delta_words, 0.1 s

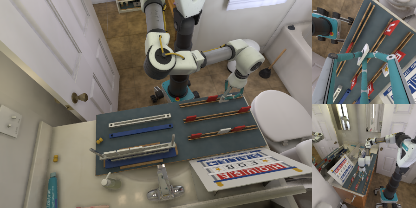R 349 803 463, 0 100 0, 16 0 -99, 2, tips 0 -11 198, 4 4 197, -4 4 197. Base. Camera 945, -4 88 47, 100 5 0

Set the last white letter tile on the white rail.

R left 55 up 8 near 34 tipaway 0 open 24t500525490i481480488m520480487 B500500500
